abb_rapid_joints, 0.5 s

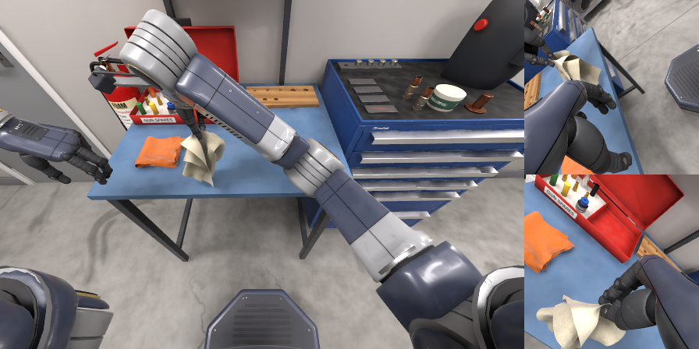R joints -24 81 -43 72 22 -112 54, 481 157 1034, 0 0 -100, 99 13 0, 0, tips 14 37 125, 23 47 125, 5 48 124, -10 43 56, -22 42 51. L joints 86 91 -69 83 127 -105 -76, 363 392 1000, 0 0 -100, -8 100 0, 65, tips 15 -7 124, 24 -86 125, 7 -87 125, -10 -41 66, -21 -39 59. Torso joints 485. Base. Head 0 52. Camera 108 2 1339, 61 0 -79, 0 -100 0
T_ROB_R: MoveAbsJ [-24.3,80.9,-43.2,72.1,22.4,-112.3,53.6], vmax, fine, tool0;
T_ROB_R: g_MoveTo 0.0;
T_ROB_R: Set_thumb [14.1,36.9,125.2];
T_ROB_R: Set_index [23.2,47.3,124.7];
T_ROB_R: Set_middle [5.1,47.5,124.4];
T_ROB_R: Set_ring [-10.2,43.1,56.1];
T_ROB_R: Set_little [-21.9,41.9,50.9];
T_ROB_L: MoveAbsJ [85.7,90.8,-69.4,83.0,126.8,-105.0,-75.8], vmax, fine, tool0;
T_ROB_L: g_MoveTo 65.0;
T_ROB_L: Set_thumb [14.8,-6.6,124.3];
T_ROB_L: Set_index [23.5,-86.3,125.5];
T_ROB_L: Set_middle [6.6,-87.0,125.0];
T_ROB_L: Set_ring [-9.7,-40.5,66.3];
T_ROB_L: Set_little [-21.2,-38.8,59.4];
Set_torso [485.3];
Set_base [0.0,0.0,0.0];
Set_head [0.0,51.9];

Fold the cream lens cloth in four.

T_ROB_R: MoveAbsJ [-27.1,80.8,-44.4,70.1,19.1,-114.2,59.6], vmax, fine, tool0;
T_ROB_R: Set_thumb [18.2,69.3,109.9];
T_ROB_R: Set_index [18.8,33.3,118.4];
T_ROB_R: Set_middle [4.7,36.3,117.4];
T_ROB_R: Set_ring [-10.7,42.7,55.6];
T_ROB_R: Set_little [-21.3,41.1,51.5];
T_ROB_L: g_MoveTo 64.5;
T_ROB_L: Set_thumb [15.0,-7.4,125.0];
T_ROB_L: Set_index [23.5,-86.0,125.5];
T_ROB_L: Set_middle [6.6,-86.2,125.7];
T_ROB_L: Set_ring [-9.7,-40.6,66.4];
T_ROB_L: Set_little [-20.9,-38.7,59.3];
